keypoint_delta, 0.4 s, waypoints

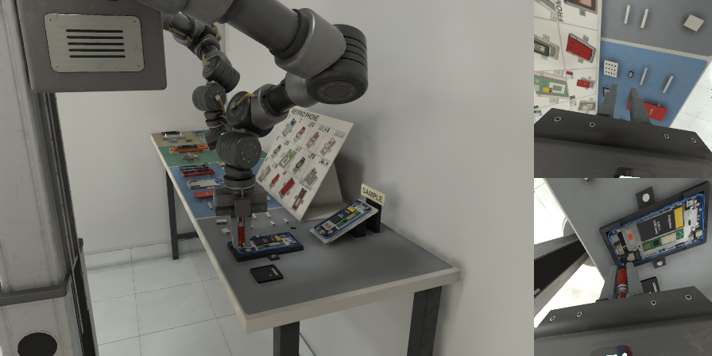R -59 388 802, 0 100 0, 98 0 22, 15. L -95 298 1141, 32 94 15, -90 35 -26, 22. Base. Camera 430, 0 29 96, 100 0 0

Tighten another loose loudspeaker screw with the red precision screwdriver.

R501503500515499516484500483 L500500500 B500500500
